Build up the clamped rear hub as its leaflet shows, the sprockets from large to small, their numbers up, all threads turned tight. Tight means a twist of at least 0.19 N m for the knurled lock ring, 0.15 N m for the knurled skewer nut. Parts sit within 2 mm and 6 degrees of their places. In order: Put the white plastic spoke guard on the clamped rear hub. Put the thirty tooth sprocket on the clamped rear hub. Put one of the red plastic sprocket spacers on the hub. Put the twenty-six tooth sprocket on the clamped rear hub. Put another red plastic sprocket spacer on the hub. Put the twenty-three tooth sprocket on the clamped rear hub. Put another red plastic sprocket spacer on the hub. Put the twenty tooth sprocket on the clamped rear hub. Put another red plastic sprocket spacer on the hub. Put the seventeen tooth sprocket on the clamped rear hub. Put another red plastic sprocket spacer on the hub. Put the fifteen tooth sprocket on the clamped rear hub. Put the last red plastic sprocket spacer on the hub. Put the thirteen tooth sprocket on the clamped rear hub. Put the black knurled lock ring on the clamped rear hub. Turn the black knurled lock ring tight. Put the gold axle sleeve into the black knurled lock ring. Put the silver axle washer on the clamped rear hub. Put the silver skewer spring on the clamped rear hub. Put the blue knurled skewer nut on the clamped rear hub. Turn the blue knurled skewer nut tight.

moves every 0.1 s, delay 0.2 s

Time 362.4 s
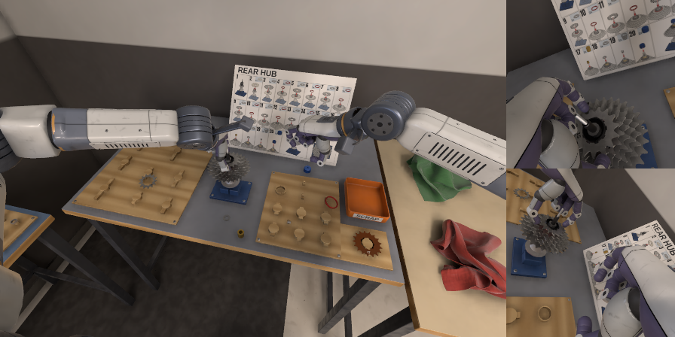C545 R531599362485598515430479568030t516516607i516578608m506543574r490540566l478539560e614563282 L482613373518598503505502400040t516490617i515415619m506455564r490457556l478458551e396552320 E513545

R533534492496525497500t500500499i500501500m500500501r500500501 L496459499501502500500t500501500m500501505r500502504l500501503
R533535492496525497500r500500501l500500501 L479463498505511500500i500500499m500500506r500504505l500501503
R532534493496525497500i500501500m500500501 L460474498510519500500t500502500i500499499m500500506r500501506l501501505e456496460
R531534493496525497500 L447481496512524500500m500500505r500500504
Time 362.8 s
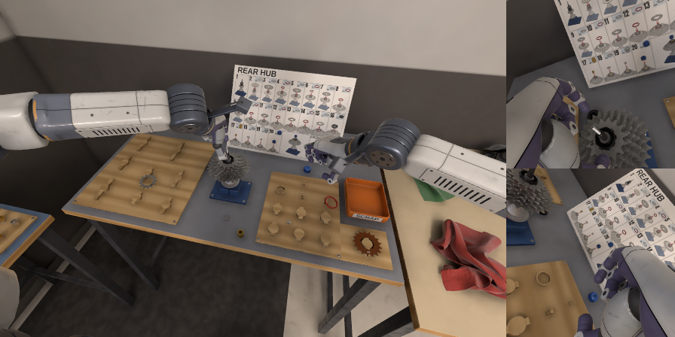C545 R544613359493599512456486589027t516518607i516576607m506543574r490540566l479539559e618567276 L480600373519598504503503400039t516490617i515416619m506456567r490458559l478460553e394548318 E513545

R530533493496525497500 L444483495513526500500t499501500m500501504r500499503l500500503
R530532493497523497500 L449486495512526500500r500500502l500500502
R529530494497522497500 L454489497512526500500m500500502r500500502l500500502
R522523496497516498500 L458495498511523500500
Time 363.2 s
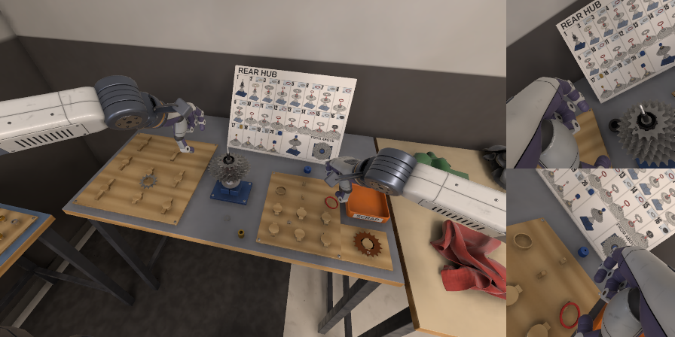C545 R557627356501600508488492599028t516517606i516577607m506543574r490540566l478539560e621573271 L461593372522597513470519406041t515492617i515415618m506457573r490459564l478460557e376549299 E513545

L461502498511520500500
R502502500500502499500 L463508498510519500500r500501501l500501501
L465513498509518500500
L467519498508518500500
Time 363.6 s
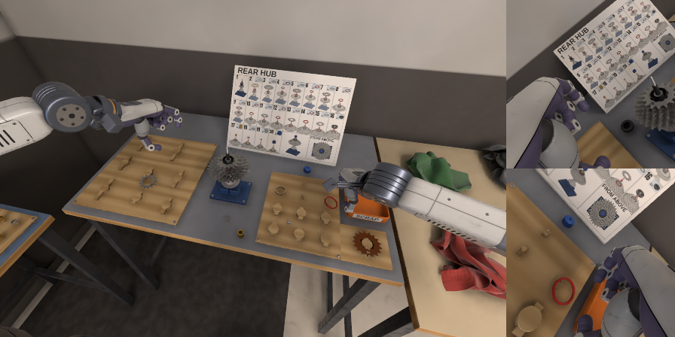C545 R564634354504600505506495600028t516518606i516576607m506543574r490540566l478539560e620578269 L446591371526595519447531421041t515492617i515415618m506456574r490459565l478460559e365552281 E513545

L470523498508518500500
L478517499507513500500
L490507500504506500500
R500500500
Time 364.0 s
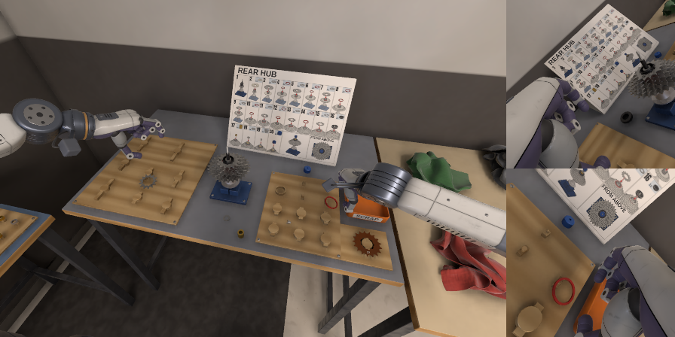C545 R564634354504600505506495600028t516518606i516577607m506543574r490540566l478539560e620578269 L431599371533592523428540443041t515492617i515415618m506456574r490460566l478461560e363553275 E513545

hold
hold
L501500500
hold
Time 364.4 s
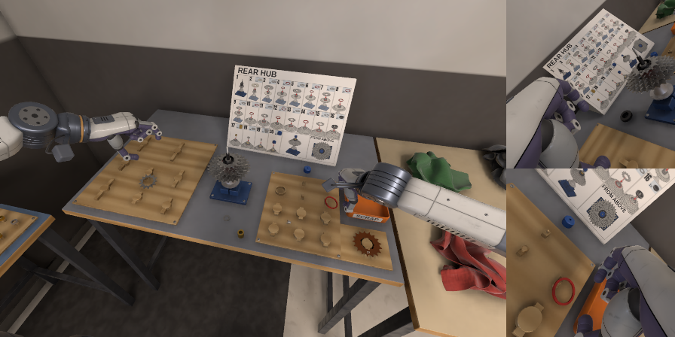C545 R564634354504600505506494600028t516518606i516577607m506543574r490540566l478539560e620578269 L430600371533591524427541446041t515492617i515415618m506456574r490460566l478461560e363554274 E513545

hold
hold
R498514505502500502500
R495527510503500504500e494514501
R494531510503501505500e493516501
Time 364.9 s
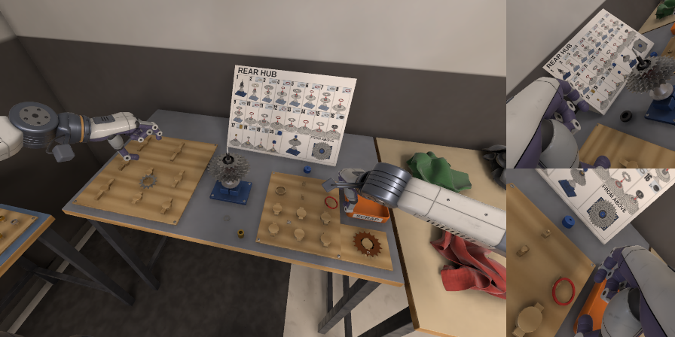C545 R564634354504600505506495600028t516518606i516577607m506543574r490540566l478539560e620578269 L430600371533591524427541446041t515492617i515415618m506456574r490460566l478461560e363554274 E513545

R495523508503501503500e494512501
R496517505
R497513503
R498509502
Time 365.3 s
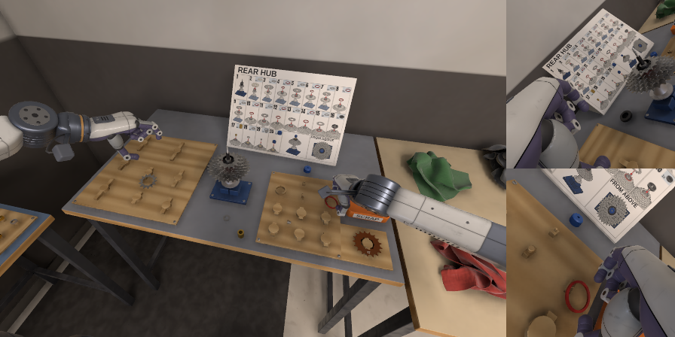C545 R562643357500600509507491599028t516518606i516576607m506543574r490540566l478539560e618583269 L430600371533591524427541446041t515492617i515415618m506456574r490460566l478461560e363554274 E513545

R499505501
hold
R500501500
hold
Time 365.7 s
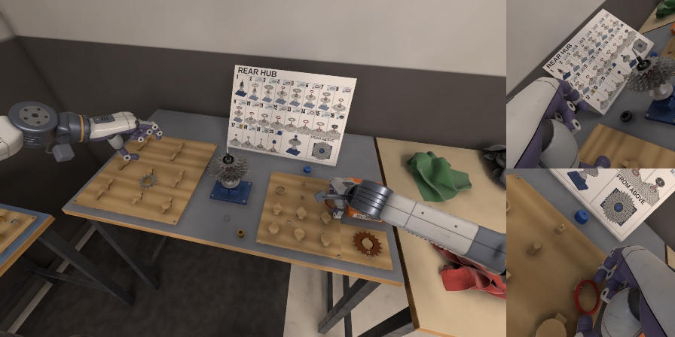C545 R561648359499600510507490599028t516518606i516576607m506543574r490540566l478539560e616585270 L430600371533591524427541446041t515492617i515415618m506456574r490460566l478461560e363554274 E513545

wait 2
Rt501505500i501495500
hold
Ri500495500
Rt500498500i499500500
Rt500500499i500498499m500500499r500500499l501500499
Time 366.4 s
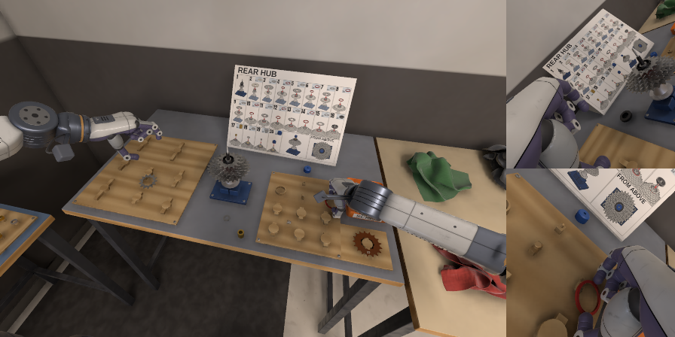C545 R561648359499600510507490599024t516520606i517574607m506543574r490540566l478539560e616585270 L430600371533591524427541446041t515492617i515415618m506456574r490460566l478461560e363554274 E513545

Rt500504499i501495499m500500497r500500497l501500497
Rt500505499i501494499
Rt500505499m500500497r500500497
R500501500t501506499i501493498m500500497r500500497l500500498
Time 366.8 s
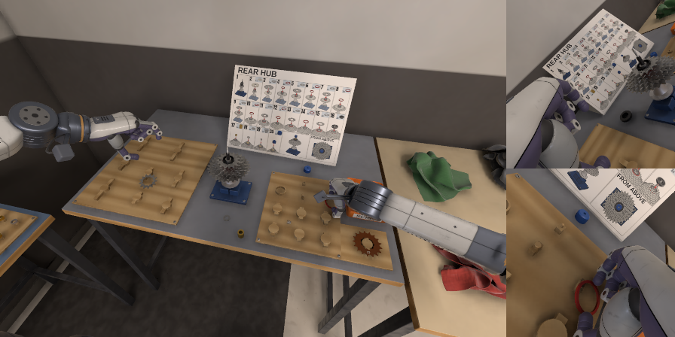C545 R561648359499600510507490599023t517520606i517572607m506544574r490540565l479539559e616585270 L430600371533591524427541446041t515492617i515415618m506456574r490460566l478461560e363554274 E513545

Rt501507499m500500497l500500498
Ri501492497m500500497r500500497l501501498
Rt500508498m500500497r500500497l501501498
hold
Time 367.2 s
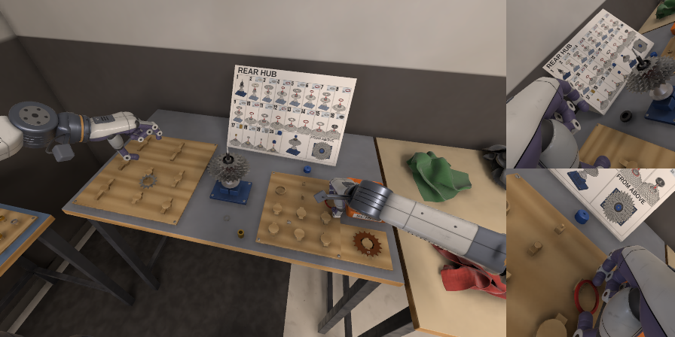C545 R561648359499600510507490599022t517521607i517571608m506544569r490540561l479539555e616585270 L430600371533591524427541446041t515492617i515415618m506456574r490460566l478461560e363554275 E513545

Ri501492498m500500497r500501497l500500498
hold
hold
R500499500m500501498r499501499l500501499
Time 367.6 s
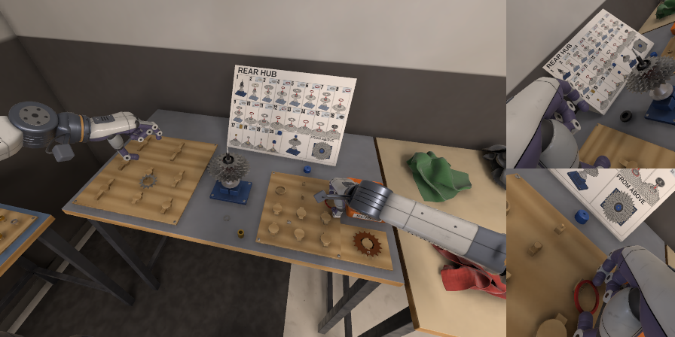C545 R561648359499600510507490599022t516521607i517571608m506544565r491541558l479540553e616585270 L430600371533591524427541446041t515492617i515415618m506456574r490460566l478461560e363554275 E513545

R500495500
R500485500
R497476501501499500500r500502499l500501499
R489472503501496499500
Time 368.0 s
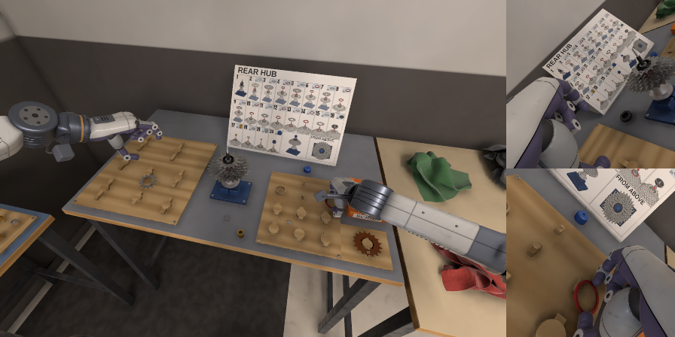C545 R561647358499600510507490599022t516521607i517571608m506545563r490542557l479541552e616585270 L430600371533591524427541446041t515492617i515415618m506456574r490460566l478461560e363554274 E513545

R480473504500492498500
R468470506499487496500e490481522
R460469508499483495500
R455467509499482494500
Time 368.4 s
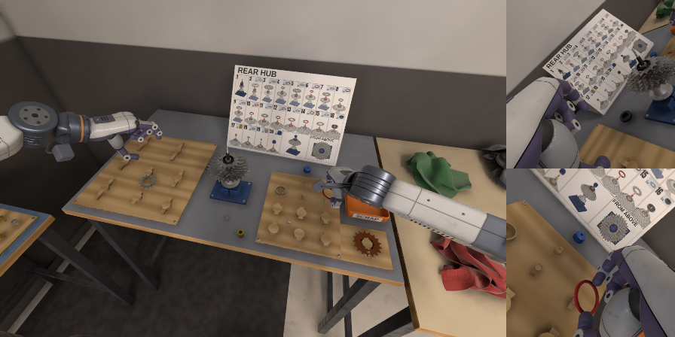C545 R557637360500599511502489599022t516521607i517571608m506545563r490543556l478542551e616581272 L430599371533591524427541446041t515492617i515415618m506456574r490460566l478461560e363554275 E513545

R454467508500482494500
R455467508500482494500
R456468508500482495500
R455467509500482495500e472476526
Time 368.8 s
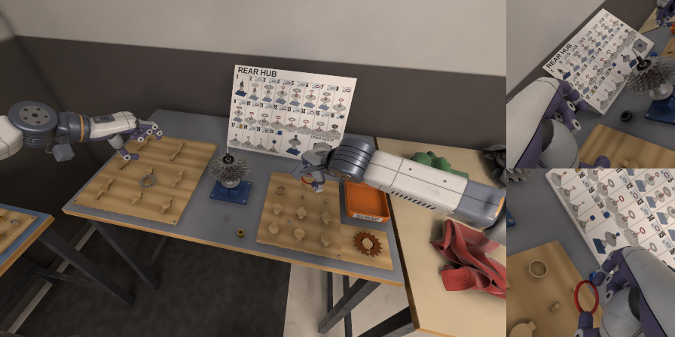C545 R538623363506599510474491596022t516521607i517571608m506545563r490543556l478542551e610573283 L430599371533591524427541446041t515492617i515415618m506456574r490460566l478461560e363554274 E513545

R455467509500482495500
R455467509500481494500
R455468508499481494500
R453471508500481494500
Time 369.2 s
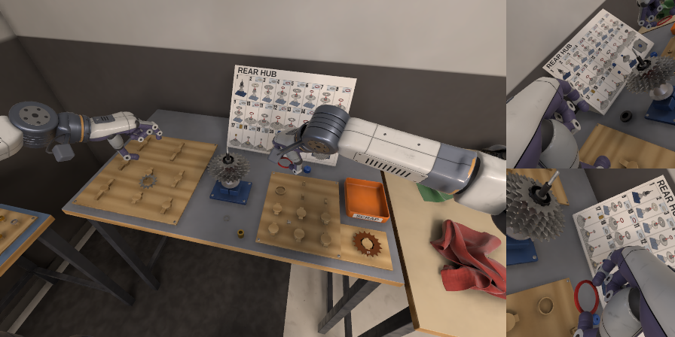C545 R520610367511599512450495587022t516521607i517571608m506545563r490543556l478542551e599565294 L430600371533591524427541446041t515492617i515415618m506456574r490460566l478461560e363554274 E513545

R452475509500480494500
R449483509500481494500e453484517
R448490510500483495500
R452500508500486496500
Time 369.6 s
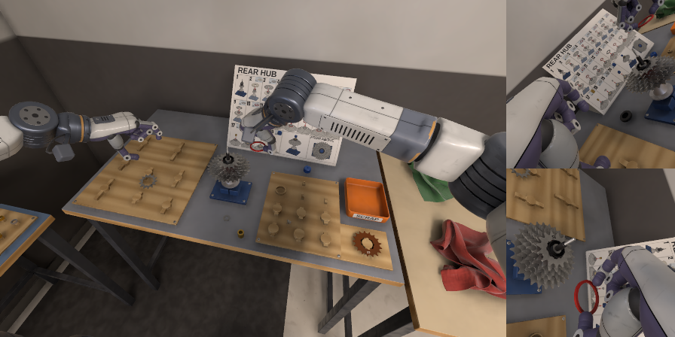C545 R504599370516598515431500572022t516521607i517571608m506545563r490543556l478542551e583557302 L430600371533591524427541446041t515492617i515415618m506456574r490460566l478461560e363554274 E513545

R461510507500488497500
R478521504500493498500
R493527502
R501531500
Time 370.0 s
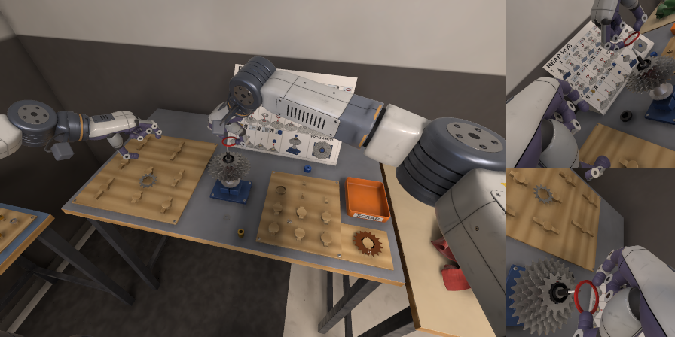C545 R485598374519597517418506556022t516521607i517571608m506545563r490543556l478542551e565554307 L430599371533591524427541446041t515492617i515415618m506456574r490460566l478461560e363554274 E513545

R501529500
R500519500
hold
R500505498
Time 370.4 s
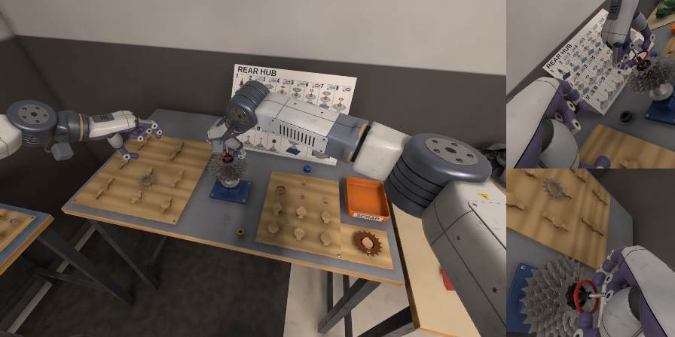C545 R483609375519597518416506554022t516521607i517571608m506545563r490543556l478542551e562561307 L430599371533591524427541446041t515492617i515415618m506456574r490460566l478461560e363554274 E513545

hold
hold
R500508498503500504500e511504498
R501511497506500510500
R502513496507499513500
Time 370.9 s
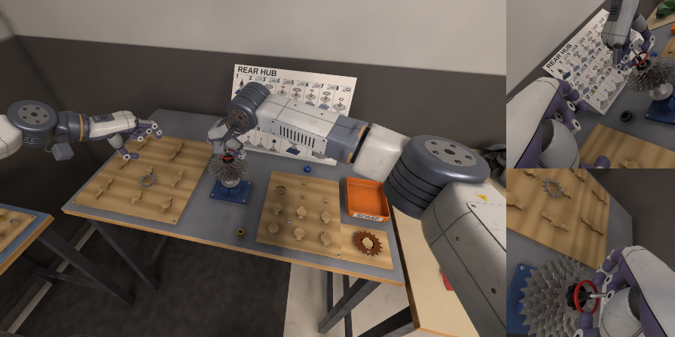C545 R483610375518597518416505555022t516521607i517571608m506545561r490543556l478542551e562561307 L430599371533591524427541446041t515492617i515415618m506456574r490460566l478461560e363554274 E513545

R502516495507499512500
R499508497505499508500
R498503497503500504500
R496503498
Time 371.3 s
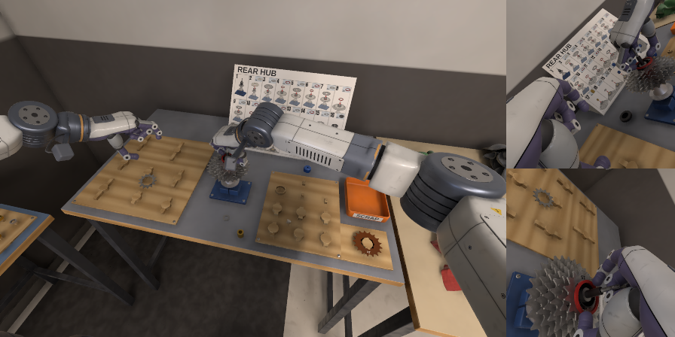C545 R483614375502596527417487554022t516521607i517571608m506545563r490543556l478542551e570567304 L430599371533591524427541446041t515492617i515415618m506456574r490460566l478461560e362554274 E513545

R496503499500500500500
R496503499499500498500
R495503499498500496500
R495503499497499494500
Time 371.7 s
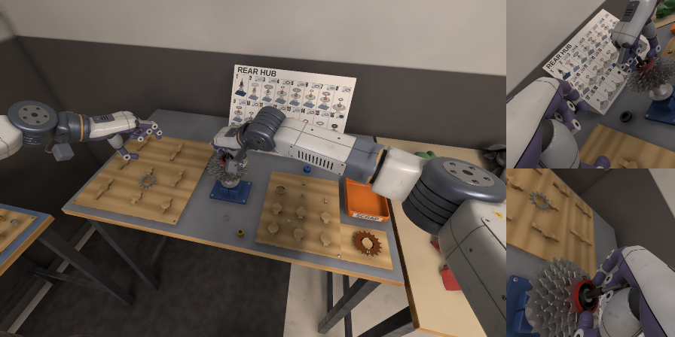C545 R483615375500596528417485554022t516521607i517571608m506545563r490543556l478542551e571569304 L430599371533591524427541446041t515492617i515415618m506456574r490460566l478461560e362554275 E513545

R496504499496499494500
R496504499496500494500
R496503498497500494500
R496502498498500494500
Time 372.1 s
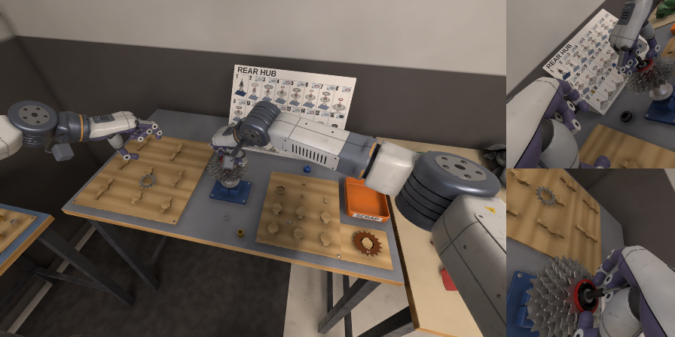C545 R483615375506597524416492554022t516521606i517571608m506544562r490543556l478542551e568567305 L430599371533591524427541446041t515492617i515415618m506456574r490460566l478461560e363554274 E513545

R497502498498500495500
hold
hold
hold
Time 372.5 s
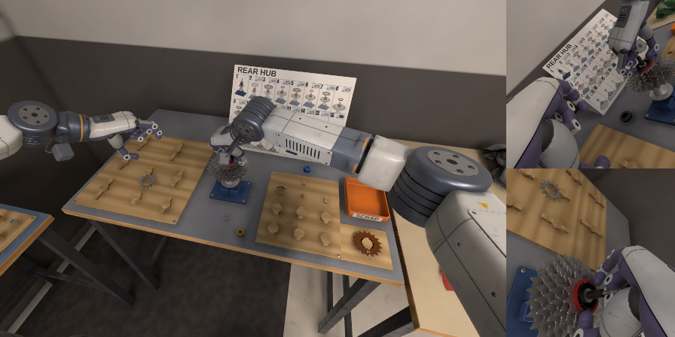C545 R483615375512597521416499555021t516522607i517572608m506543563r490543556l478542551e565565306 L430599371533591524427541446041t515492617i515415618m506456574r490460566l478461560e363554274 E513545

R497502497t501503499i501496499m500501500
Rt500499500i500499500m500499500
R497501497t500498500i500502500m501500500
Rt499495500i500504500m500501500
Rt499495501i499507500m500500502r500499502l500499501
Ri499507500m500501506r500496504l501497503
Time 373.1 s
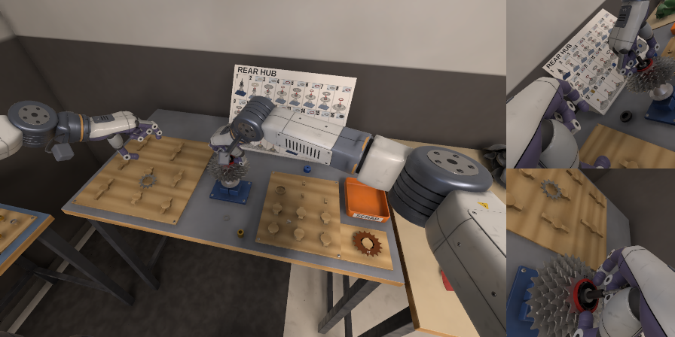C545 R483615375512597520416499555021t516521606i517572608m506542563r490543556l478542551e565565306 L430599371533591524427541446041t515492617i515415618m506456574r490460566l478461560e363554274 E513545

R497501498t500498500i499506500m501500507r500499505l500499504
Ri500502500m500502511r500499503l500499503
R497498498i500499500m500502511r500501504l500499505 L495491502499494499500t500496493i500504493
R497493498i500498500m500503510 L487475506496483497500t501491499i501509499m500500499r500500499l501500499
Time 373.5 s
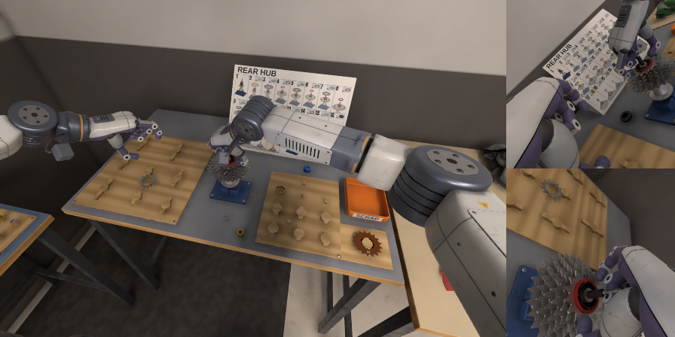C545 R483615375513597520416499555030t515516607i516580608m506542566r490541559l478540553e565565306 L430599371533591524427541446041t515492617i515415618m506456574r490460566l478461560e363554274 E513545

R497482498m500503508r500501503l501500504 L480464510495474495500t500499498i500502495m499500500r500499500l501500500
R497467498m500503505r500500502l501500502 L478464510494471494500t500497500i500503499
R505459497500500501500m500502503e509477501 L481475509494470495500t501489497i501511496m500500498r500499498l500499498
R520464494499501503500m500500498r500499501 L485490508494470495500t500499499i500501500m501500500r499500500l500499500
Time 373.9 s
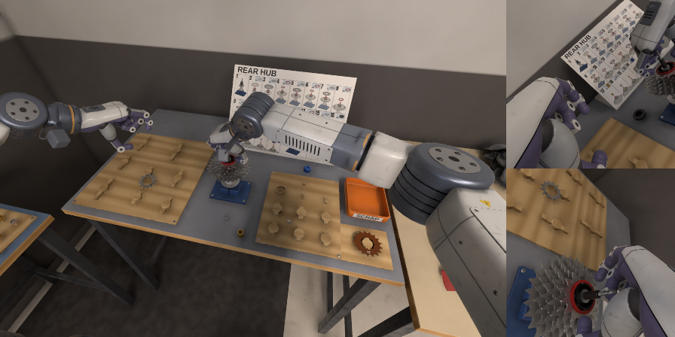C545 R483612375513597520416500555031t516516607i516579608m506544578r490542563l478539558e565564306 L426591373531591527440540431032t515486615i516421615m506456574r490460566l479461559e362553270 E513545

R537474493499503506500m500498495r500499501 L490507506494470495500t501494498i501505498m501500498r500500498l500500499
R546483490498504508500 L494520505494471495500t500507498i499492500m500500501r500501501l500500501
R550489489497505509500m500499497 L497531504494471495500
R552494488497505509500e555507477 L497541503494470494500t499506499l500500501
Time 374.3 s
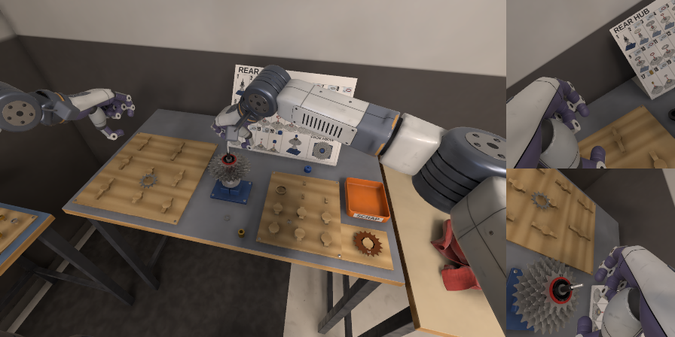C545 R488599373511598520417498555031t516516607i516579608m506545579r490541565l479539560e574557305 L420585377527592530471537412026t515481613i516426612m506456573r490459565l479460559e362553268 E513545

R553499488498505509500e554509473 L496547502494470494500
R553505487498505510500e550514470 L497549502495470495500
R553509487497505510500e546517467 L498549502494470495500
R553512488497505509500e543516465 L498550503494469495500e515504537
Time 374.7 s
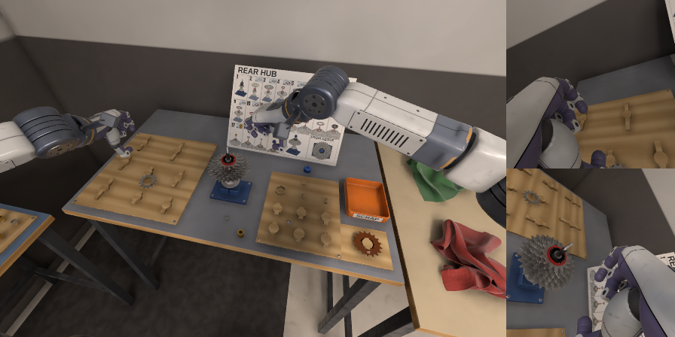C545 R507595368499599517422489561031t516516607i516579608m506544575r490540566l479539560e595560296 L418599378521593532512530405034t515487611i515420612m506456574r490460566l479461559e362553273 E513545

R542510491498504507500e532512470 L497550503494470495500e517505541
R523506495499502504500e517507483 L497549503494470495500
R506502498e505501495 L497542502495475496500
R499501500 L498523501497486498500
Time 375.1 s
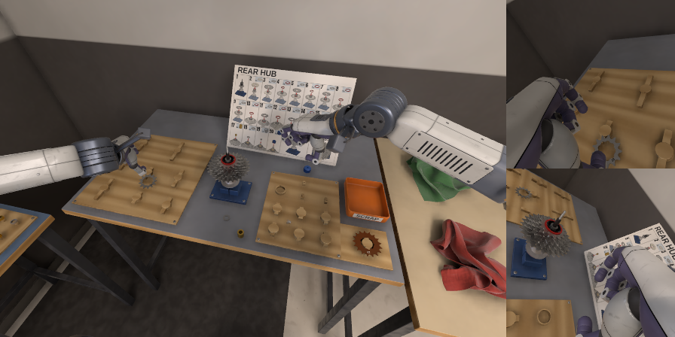C545 R529599362486598515429480567031t516516607i516579608m506544575r490540566l479539560e612566283 L416621379514594531555519419034t515487611i515419612m506456574r490460566l478461559e367555287 E513545

hold
hold
hold
L500500501
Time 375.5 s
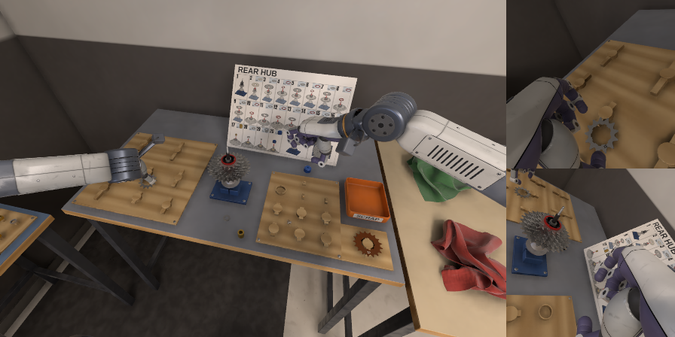C545 R531600361485598514429480568031t516516607i516579608m506544575r490540566l479539560e614567281 L416633379510595529573513433034t515487611i515419612m506456574r490460566l478461559e373558295 E513545

hold
R499500501
hold
R500500501
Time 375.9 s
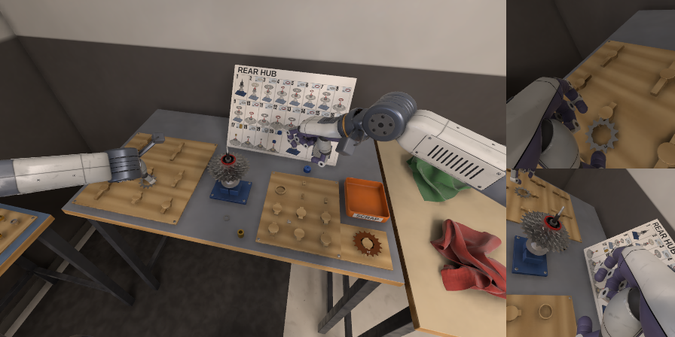C545 R531600362485598514429480568031t516516607i516579608m506544575r490540566l479539560e613567281 L415632379510595529573513433034t515487611i515419612m506456574r490460566l478461559e373558295 E513545

hold
hold
L500500500
L500501500500501500500
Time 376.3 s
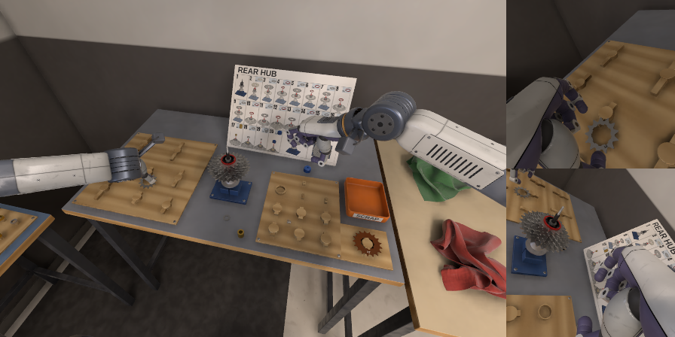C545 R531599362485598514429480568031t516516607i516579608m506544575r490540566l479539560e613567282 L415632379510595529573513433034t515487611i515419612m506456574r490460566l478461559e373558296 E513545

R500500499 L495510503500507501500
L490522507500514503500
L488527508500517503500
L491524507500515502500
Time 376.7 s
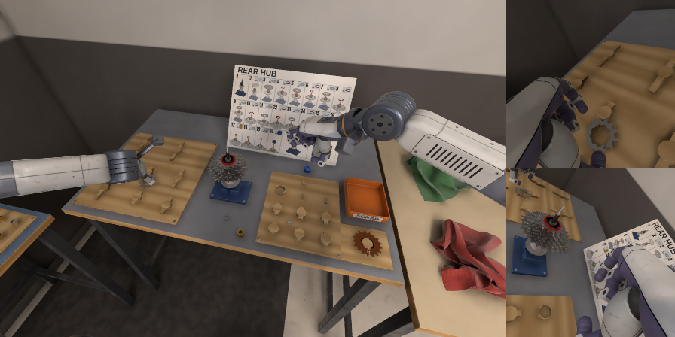C545 R531599362485598514429480568031t516516607i516579608m506544575r490540566l479539560e613567282 L415633380511595529571513430034t515487611i515419612m506456574r490460566l478461559e372558295 E513545

L494519505500509501500
L497516503
L499512502
L500509502
